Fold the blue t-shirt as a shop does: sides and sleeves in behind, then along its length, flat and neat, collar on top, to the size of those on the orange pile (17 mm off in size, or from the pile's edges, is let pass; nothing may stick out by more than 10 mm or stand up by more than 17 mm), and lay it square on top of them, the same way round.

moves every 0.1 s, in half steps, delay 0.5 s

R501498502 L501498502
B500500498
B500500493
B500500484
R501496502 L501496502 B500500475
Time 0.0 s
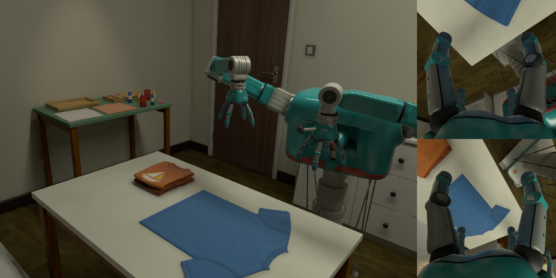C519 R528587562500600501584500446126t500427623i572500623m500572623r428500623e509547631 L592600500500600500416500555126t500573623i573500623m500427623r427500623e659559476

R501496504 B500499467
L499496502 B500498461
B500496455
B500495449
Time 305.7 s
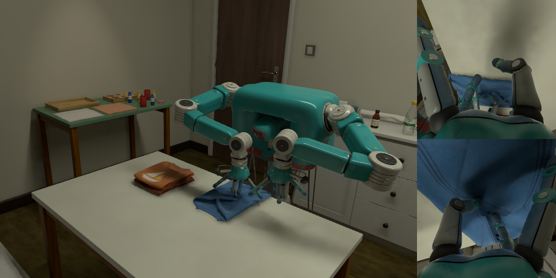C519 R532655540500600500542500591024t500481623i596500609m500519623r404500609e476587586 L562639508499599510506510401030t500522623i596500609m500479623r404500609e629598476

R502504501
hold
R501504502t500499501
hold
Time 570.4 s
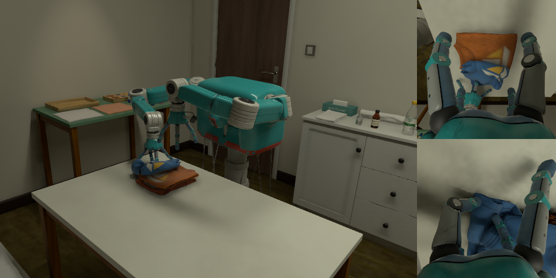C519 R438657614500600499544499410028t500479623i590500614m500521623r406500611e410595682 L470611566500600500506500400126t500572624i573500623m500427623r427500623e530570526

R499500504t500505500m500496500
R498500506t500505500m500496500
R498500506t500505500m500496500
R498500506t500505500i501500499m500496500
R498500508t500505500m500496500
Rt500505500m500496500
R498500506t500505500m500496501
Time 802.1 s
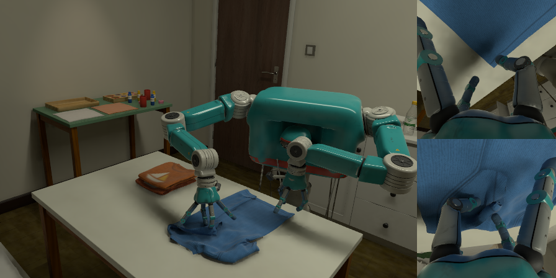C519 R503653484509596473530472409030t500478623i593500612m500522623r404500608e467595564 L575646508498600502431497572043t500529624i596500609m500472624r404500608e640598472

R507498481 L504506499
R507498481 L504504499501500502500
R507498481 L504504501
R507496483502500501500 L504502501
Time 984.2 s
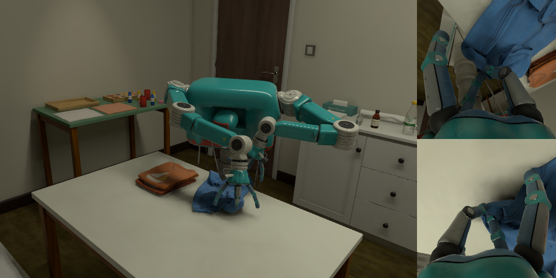C519 R529650512497596472500529596000t500495625i576500622m500506628r424500622e474587573 L541643571466594507454490412000t500504623i576500621m500492621r415500618e630595551

R502498499498500499500
R503498497496498499500
R505498497496498499500
R505498495496498499500
R508498494494500498500
R508500492492500500500
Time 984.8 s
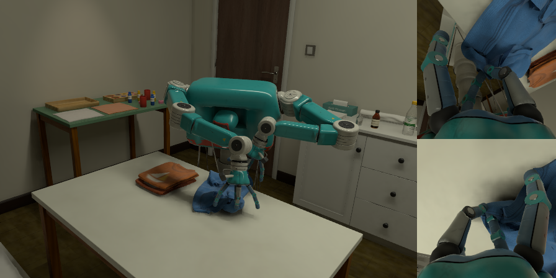C519 R529651512497596471500529596000t500495625i576500622m500506628r424500622e474587573 L541643571466594507454490412000t500504623i576500621m500492621r415500618e630595551

R508500492492498500500
R507498491492498498500
R510498494493498496500
R508500494494498498500m500462473
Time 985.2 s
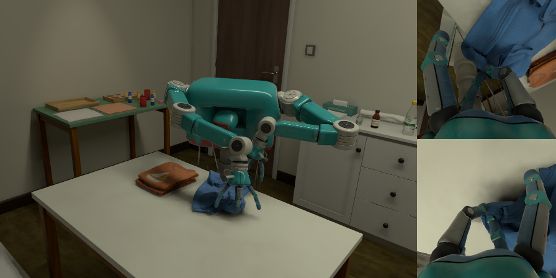C519 R530651511498595468499532595000t500495625i576500622m500506628r424500622e475587573 L541643571466594507454490412000t500504623i576500621m500492621r415500618e630595551

R506500493494498498500
R502502494496500499500
R504502495496500499500
R504500495496498499500
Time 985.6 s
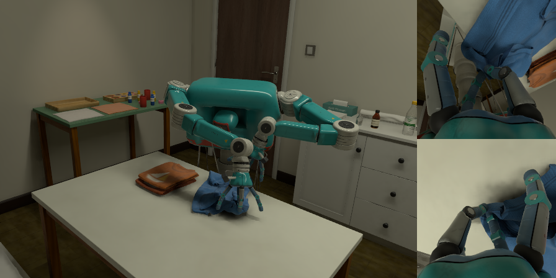C519 R532651508499593462499538593000t500495624i576500622m500506628r424500622e476588573 L541643571466594507454490412000t500504623i576500621m500492621r415500618e630595551

R502498499497498497500
hold
R500496500
hold
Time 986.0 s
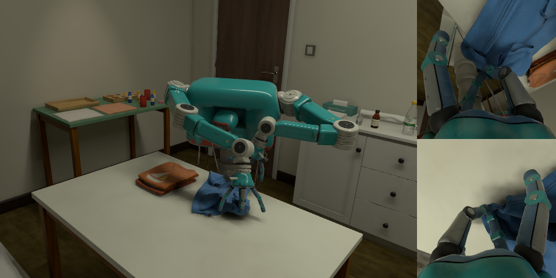C519 R533652507500591459498541591000t500497623i575500622m500506628r425500622e477588574 L541643571466594507454490412000t500504623i576500621m500492621r415500618e630595551

hold
hold
hold
hold
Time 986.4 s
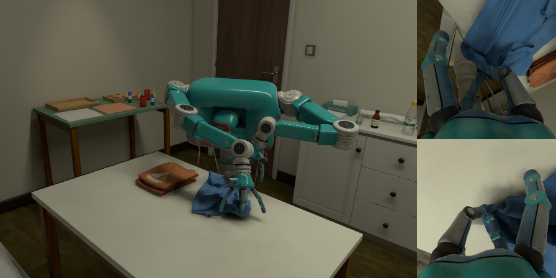C519 R533652506501590457498543590000t500497623i575500622m500506628r425500622e476589573 L541643571466594507454490412000t500504623i576500621m500492621r415500618e630595551

hold
Re498510501
Re499518502
Rt500520486e497520503
R500502500498498499500t500514490i504500498m500470480r496500498
R502508501494494498500t500499497i513500493m500492494r488500494e489520501
R501506498492492498500t500486500i516500490m500509495r483500490e485520500
R499508496495492496500t500483501i515500490m500516497r485500490
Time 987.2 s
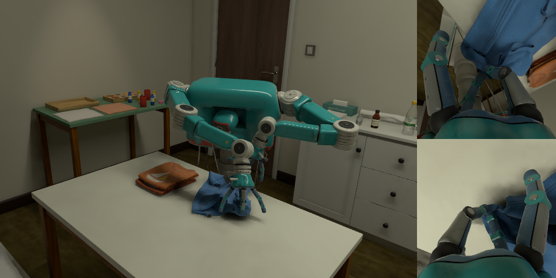C519 R533652506501590457498543590000t500497623i575500622m500506628r425500622e476590574 L541643571466594507454490412000t500504623i576500621m500492621r415500618e630595551

R500508494495492496500t500483501i511500492m500517495r491500492
R500506494492490498500t500492500m500511498r494500495
R500500492t500498500m500504499r497500497
R499496489t500501500m500500501r497500497
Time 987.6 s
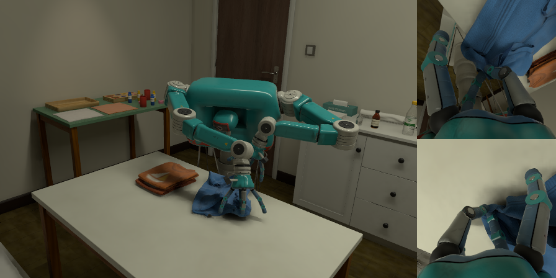C519 R534653506503590456497544590000t500497623i579500620m500506628r421500620e475594574 L541643571466594507454490412000t500504623i576500621m500492621r415500618e630595551

R501494488498500499500r498500498
R497494487496500501500
R497494487493500502500
R498496485
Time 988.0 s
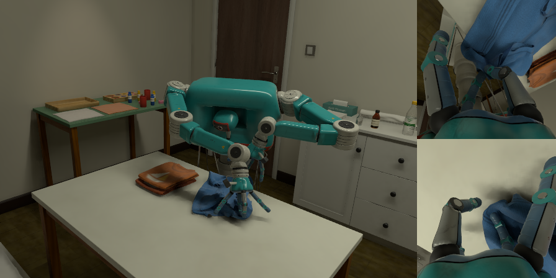C519 R534655504508587452492549587027t500479623i595500609m500520622r407500612e472596574 L541643571466594507454490412000t500504623i576500621m500492621r415500618e630595551

R500496485496500501500
R497496487496500501500
R496496486496500501500
R497496487494500500500
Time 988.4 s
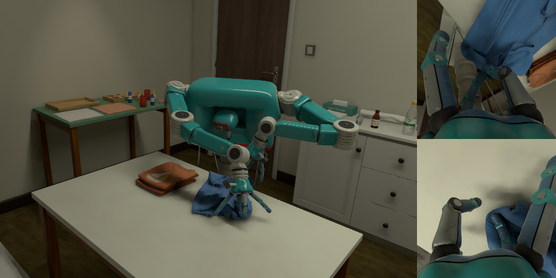C519 R533655501508586450491551586027t500480623i596500609m500520623r405500609e474596574 L541643571466594507454490412000t500504623i576500621m500492621r415500618e630595551

R499494489494500500500
R497492489496500501500
R496488491
R500484494
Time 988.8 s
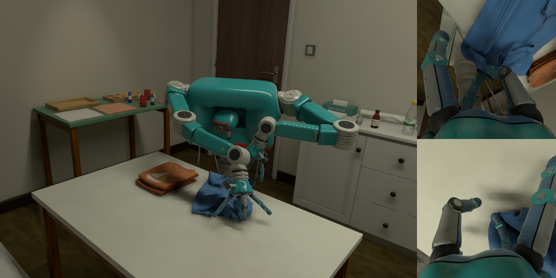C519 R533655498507585447491553584027t500480623i596500609m500520623r404500609e476596575 L541643571466594507454490412000t500504623i576500621m500492621r415500618e630595551

R498476499
R498468506502500501500
R494460513506500500500
R494458521509500498500
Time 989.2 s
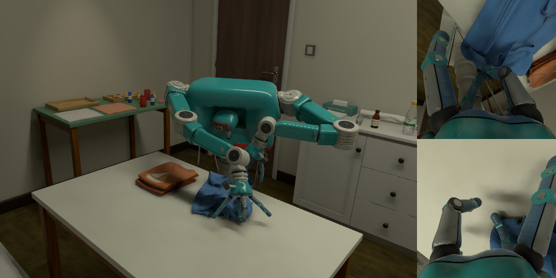C519 R532654494507583444490556582026t500480623i596500609m500520623r404500609e478596575 L541643571466594507454490412000t500504623i576500621m500492621r415500618e630595551

R492464527509502498500
R496474530509504498500
R497480532509506498500
R495484532510506501500
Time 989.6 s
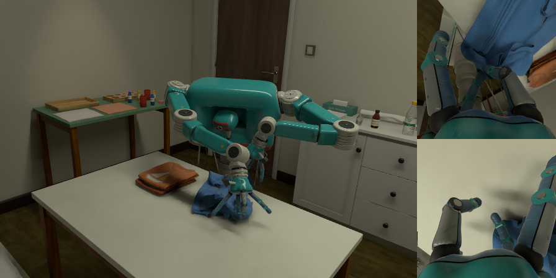C519 R532650494507583444490556582026t500480623i596500609m500520623r404500609e477594574 L541643571466594507454490412000t500504623i576500621m500492621r415500618e630595551

R494484529510506501500
R496484530508506500500
R496486530508506500500
R496486530510506501500
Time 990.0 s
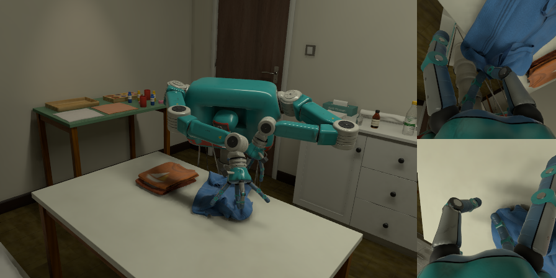C519 R530642499507586450492551586026t500480623i596500609m500520623r404500609e470590573 L541643571466594507454490412000t500504623i576500621m500492621r415500618e630595551

R496488528511504499500
R494490528511504499500
R492490527511504499500
R494490528511502499500
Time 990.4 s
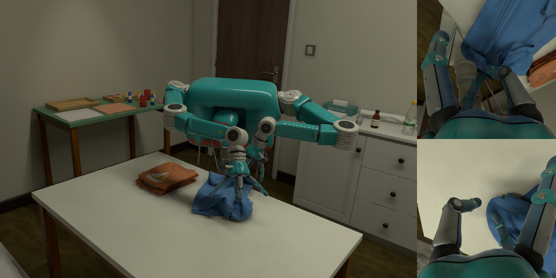C519 R529639506505589455496545589026t500480623i596500609m500520623r404500609e467588572 L541643571466594507454490412000t500504623i576500621m500492621r415500618e630595551

R494490528512502501500
R495490526512502501500e492488500
R495490526511502499500
R495492526511502499500
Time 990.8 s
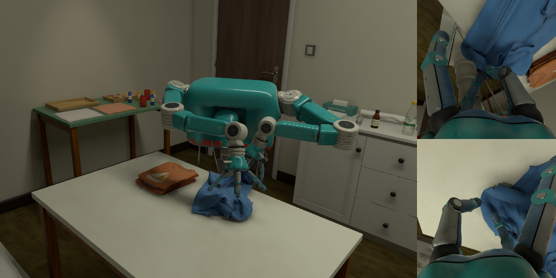C519 R528637512504593462499538593026t500480623i596500609m500520623r404500609e464587572 L541643571466594507454490412000t500504623i576500621m500492621r415500618e630595551

R493492525513502499500
R494492523513502499500
R494494523511502499500
R495494524511502499500
